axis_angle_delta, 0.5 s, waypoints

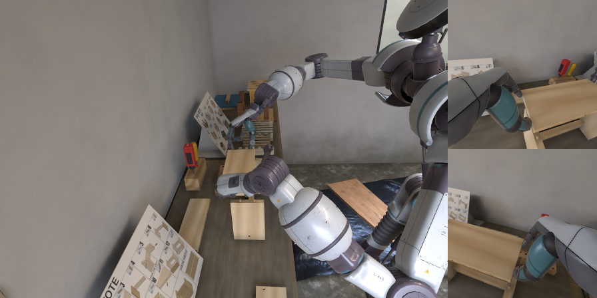R 644 -161 1081, 0 42 -91, 100 -1 0, 39, tips 20 17 153, 21 98 155, 8 54 93. L 644 164 1082, 0 -56 -83, -100 1 -1, 38, tips 21 -18 153, 21 -98 154, 8 -54 93. Base. Camera 536 945 1704, 14 -86 -49, -99 -11 -9

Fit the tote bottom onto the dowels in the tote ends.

right position: -4.1 0.8 -1.6; rotation: 0.95 0.31 0.07 1.1; gripper: 2.4; thumb: 1.9 0.5 0.0; index: 0.5 -0.7 0.0; middle: 0.0 0.0 0.0
left position: -3.9 -1.8 -2.0; rotation: -0.93 -0.13 -0.35 1.2; gripper: 3.9; thumb: 1.8 0.1 0.0; index: 0.4 0.0 0.1; middle: 0.0 0.0 0.1
base: 0.0 0.0 0.0
